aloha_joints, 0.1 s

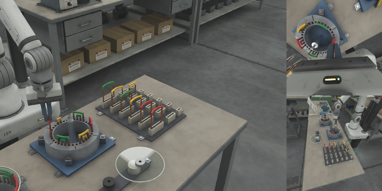R joints -8 -2 136 0 46 32, 374 45 1002, 0 0 -100, -41 -91 0, 4. Torso joints 485. Camera 1246 -345 1675, -60 59 -54, 68 73 3
[-0.138, -0.028, 2.372, 0.005, 0.800, 0.558, 0.04, 0.485]

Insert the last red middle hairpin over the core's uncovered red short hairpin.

[-0.135, 0.024, 2.403, 0.004, 0.717, 0.556, 0.00, 0.485]
